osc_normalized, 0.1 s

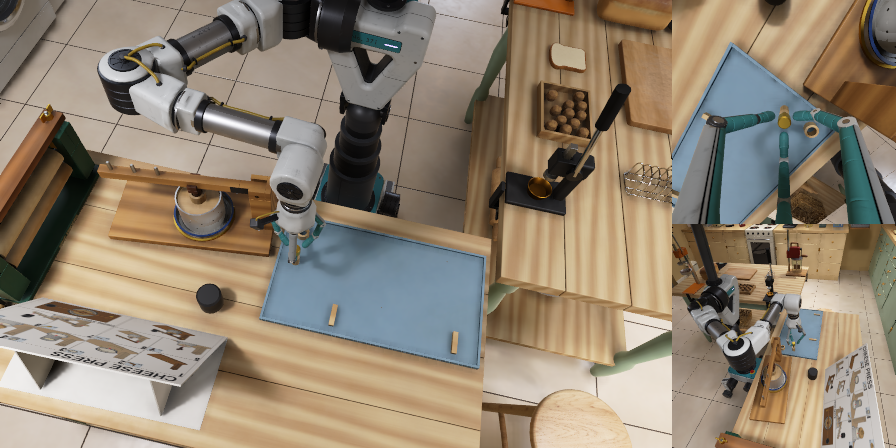R 482 -53 88, 0 0 -100, -98 -18 0, 32, tips 0 -22 200, 19 11 199, -19 11 200. Base. Camera 934 81 1079, -48 -6 -88, -26 96 8

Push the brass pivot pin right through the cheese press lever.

[0.003, -0.001, -0.011, 0.000, 0.000, 0.000, 0.63, 0.000, 0.000, 0.000, 0.000, 0.000, 0.000, 0.000, 0.000, 0.000, 0.000, 0.000, 0.000]
